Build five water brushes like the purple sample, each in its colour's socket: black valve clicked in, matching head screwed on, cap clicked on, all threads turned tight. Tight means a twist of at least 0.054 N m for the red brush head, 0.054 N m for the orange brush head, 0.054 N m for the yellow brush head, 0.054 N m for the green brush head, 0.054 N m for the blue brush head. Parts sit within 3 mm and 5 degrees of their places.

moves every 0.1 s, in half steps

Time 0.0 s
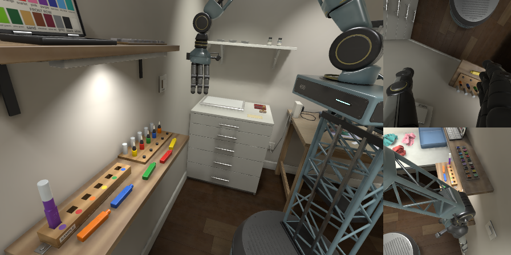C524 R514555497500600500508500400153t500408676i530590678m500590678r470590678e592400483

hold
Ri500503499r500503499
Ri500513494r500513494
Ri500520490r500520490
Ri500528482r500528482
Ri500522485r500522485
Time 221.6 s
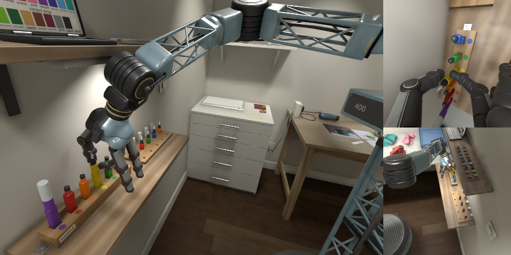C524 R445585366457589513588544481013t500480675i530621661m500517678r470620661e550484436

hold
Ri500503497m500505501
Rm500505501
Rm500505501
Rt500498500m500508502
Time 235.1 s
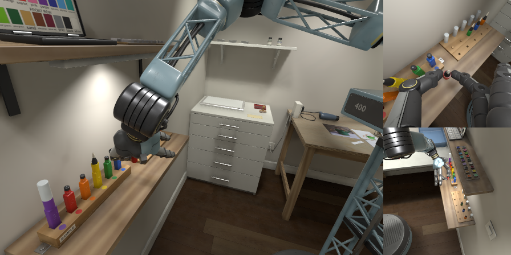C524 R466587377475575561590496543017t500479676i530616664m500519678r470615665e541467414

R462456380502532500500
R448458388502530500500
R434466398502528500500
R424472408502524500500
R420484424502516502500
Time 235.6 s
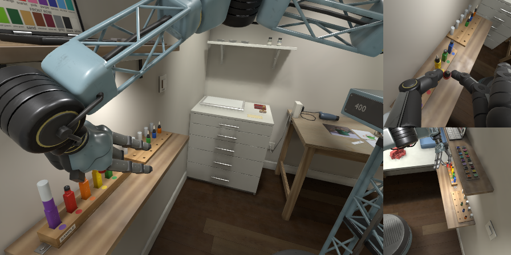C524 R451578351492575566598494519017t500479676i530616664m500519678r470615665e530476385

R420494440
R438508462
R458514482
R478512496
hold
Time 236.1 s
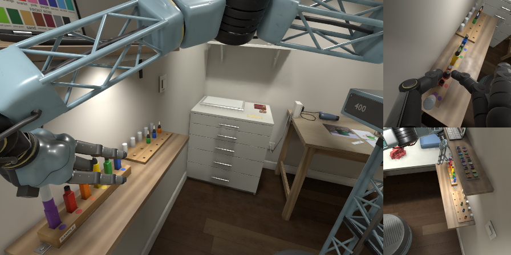C524 R440579344493574567598494517017t500479676i530616664m500519678r470615665e527486368

hold
hold
hold
R496500494t500503499m500495499
R494500488t500506498i500502498m500491497r500503498
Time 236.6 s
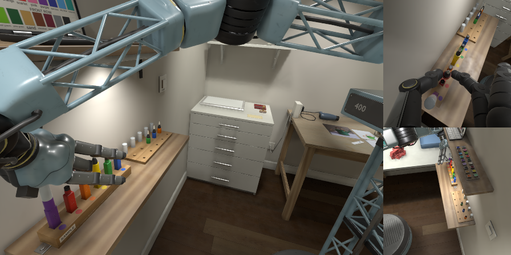C524 R439579343492574566598495518016t500479676i530616664m500518678r470615665e527486368

R492502482t500510496i500499501m500486494r500499500
R492502482i500496503m500486494r500497502
R494502488t500510496i500496503m500486494r500495504
R496502492i500496503m500486495r500492505
R498506496i500496502r500492505
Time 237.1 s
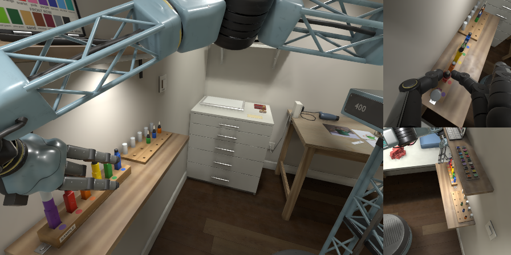C524 R438580340492574566598495518014t500480675i530611668m500517678r470609670e527488363

R500508498i500497502
R500510500r500494503
R500510500i500495503r500494503
R500512500i500496502r500494503
R502512500r500494503
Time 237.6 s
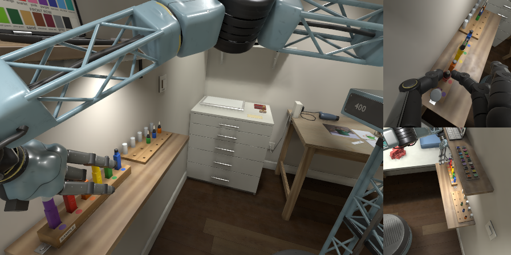C524 R438583339492574567598495518014t500480675i530604672m500517678r470600674e527490363

R500512502i500497501r500495502
R500510502i500496502
R500508500i500495503r500497501
R500506500i500495503
R500506500
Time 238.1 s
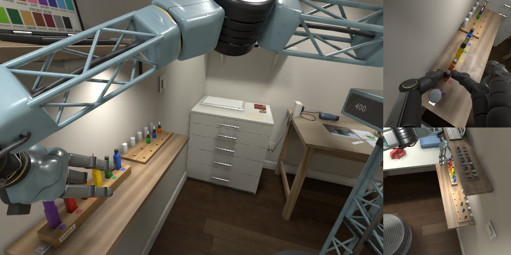C524 R438585340491574567598495518014t500480675i530599675m500517678r470595676e527491362

hold
hold
R500502500t500505499i500500499m500493498
R500498500t500499500i500501500m500499500
Rm500501500
hold
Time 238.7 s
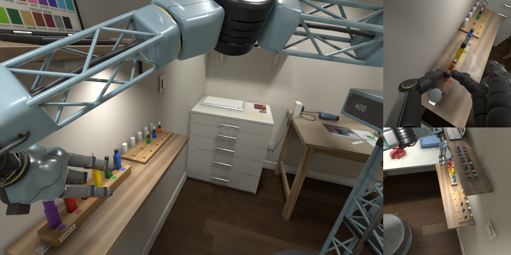C524 R438584339492574567598495518017t500479676i530599675m500519678r470595676e527491362

Rt500499500i500499500m500501500
hold
Rt500495500m500504500
Rm500505499
Ri500504498r500504498
Ri500515491m500502500r500515492
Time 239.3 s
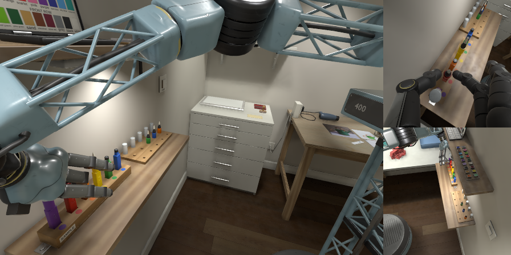C524 R438584339492574566598495518025t500475676i530598675m500523678r470595676e527491362

Ri500519488r500520489
R500498502498500502500i500519487r500520488
R502498502490502514500i500513490r500516489
R504498504480502526500i500508493r500510492e506462578
R506498508468500536500r500506494
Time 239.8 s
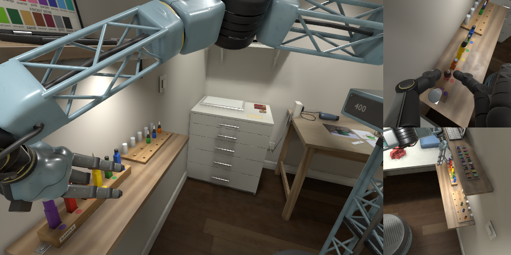C524 R438584339485577562598505517027t500474676i530621661m500524678r470621660e527487369

R506500510460498540500i500505496
R506498508454490536500r500502498e532432632
R508500508450480526500i500504496r500502499e540436632
R506498508454472514500t500503500m500496500
R504500510462468504500t500504500m500495500
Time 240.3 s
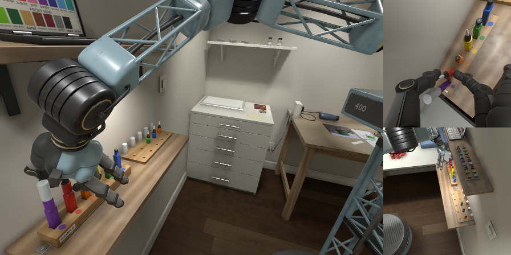C524 R438584341459587528591537519027t500474675i530624657m500524678r470625657e535473400

R500500506468484502500
R500502502472516504500t500504500m500495500
R500502498470548506500t500501500m500497499
R500500498464568510500t500504498i500496504m500492497r500497502
R500500500462576512500t500508497i500493506m500487495r500493506
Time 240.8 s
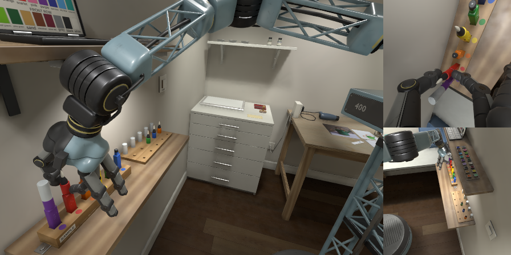C524 R438584341457589513590544497021t500476676i530624657m500520678r470625657e538475412

R500502502460580512500t500509497i500493506m500486495r500493506e502524516
R500502500460580510500t500509497i500492506r500492506
R500502500460578510500t500509497i500492506r500492506
R500500502462578512500i500492506r500492506e502530516
R500500500464576512500t500506498i500496503m500491497r500496503
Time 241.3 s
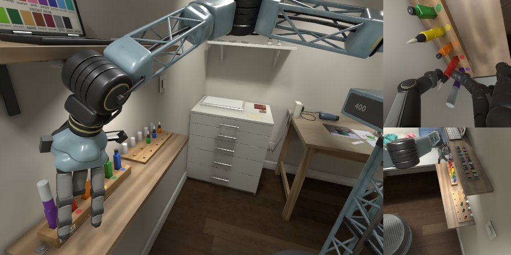C524 R438584341457589512553536423018t500478675i530612667m500519677r470613667e539481416

R500500500468568510500t500501499i500502498m500497499r500502499
R500500500476550506500t500499500i500505496m500501500r500505496
R500500500496508502500t500498500r500504497
R500500500516468496500t500498500i500503498m500502500r500502498
R500500500530438492500t500498500r500502498
